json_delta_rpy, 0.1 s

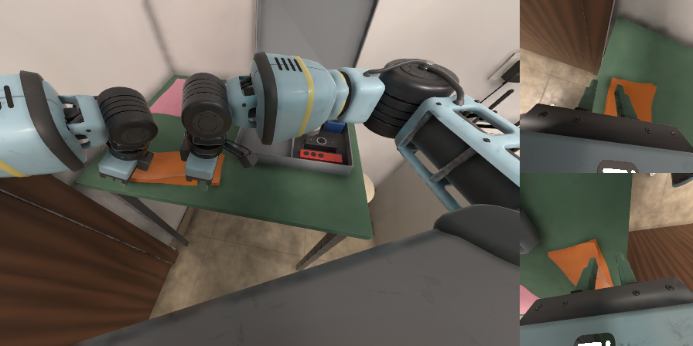R 481 43 52, 9 24 -97, -94 34 0, 34. L 547 230 50, 18 51 -84, 94 -33 0, 32. Base. Camera 215 -19 414, 56 -15 -81, -27 -96 0

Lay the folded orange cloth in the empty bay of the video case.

{"right": {"position": {"x": 3.1, "y": -1.4, "z": -7.5}, "rotation": {"roll": -0.2, "pitch": -0.7, "yaw": 0.0}, "grip": 0.27}, "left": {"position": {"x": 2.8, "y": -0.8, "z": -6.4}, "rotation": {"roll": -0.2, "pitch": -0.7, "yaw": -0.3}, "grip": 0.27}}
